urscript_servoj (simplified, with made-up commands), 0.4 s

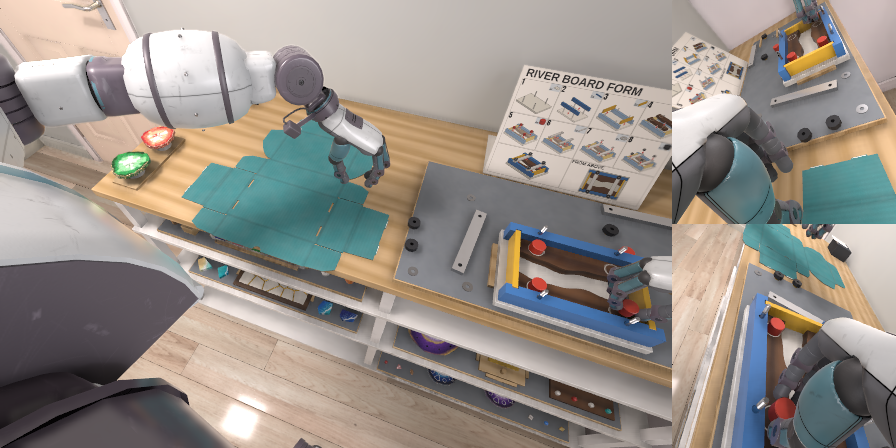R joints 53 59 -51 98 98 -68 -58, 605 -293 91, 0 0 -100, 13 99 0, 20, tips 21 37 153, 30 78 154, 6 77 154. L joints 62 71 -64 115 89 -50 -24, 561 280 146, 0 0 -100, -50 86 0, 33, tips 21 -32 153, 30 -85 155, 6 -84 154. Torso joints 554. Base. Camera 109 40 674, 49 32 -81, 55 -84 0
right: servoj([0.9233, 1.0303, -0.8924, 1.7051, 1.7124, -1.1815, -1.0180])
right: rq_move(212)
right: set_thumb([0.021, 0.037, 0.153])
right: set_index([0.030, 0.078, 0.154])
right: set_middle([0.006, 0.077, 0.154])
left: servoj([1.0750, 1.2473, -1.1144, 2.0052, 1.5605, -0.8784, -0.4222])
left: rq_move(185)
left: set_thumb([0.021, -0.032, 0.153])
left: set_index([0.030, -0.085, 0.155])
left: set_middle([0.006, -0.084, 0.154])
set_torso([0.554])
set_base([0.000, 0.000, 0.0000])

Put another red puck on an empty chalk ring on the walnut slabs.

right: servoj([0.9076, 1.0208, -0.8960, 1.6922, 1.7026, -1.1672, -1.0321])
right: rq_move(245)
right: set_thumb([0.022, 0.048, 0.150])
right: set_index([0.030, 0.070, 0.152])
right: set_middle([0.006, 0.075, 0.153])
left: rq_move(186)
left: set_thumb([0.021, -0.031, 0.153])
set_base([0.000, 0.000, -0.0001])
